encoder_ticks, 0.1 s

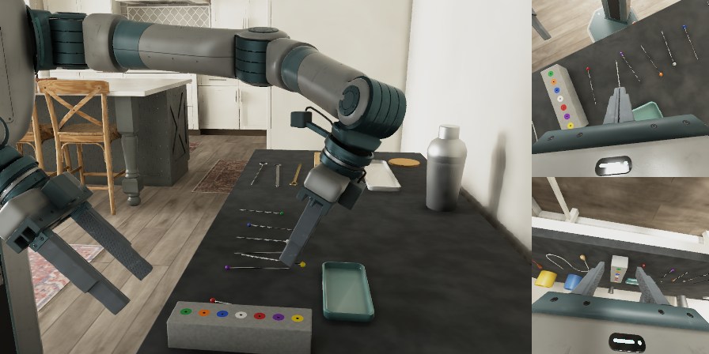R joints 77 21 -95 113 37 -59 60, 617 109 73, 50 50 -71, -71 70 0, 74. L joints 86 38 -98 57 111 -97 46, 659 351 57, -38 -19 -90, -46 89 0, 0. Torso joints 726. Camera 1144 -93 369, -75 61 -27, 63 78 0
2927,2281,973,3334,2473,1377,2733,74,3028,2479,935,2694,3310,941,2567,0,726

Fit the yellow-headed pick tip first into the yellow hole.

2927,2281,972,3333,2473,1377,2733,74,3037,2481,940,2699,3312,929,2572,0,726
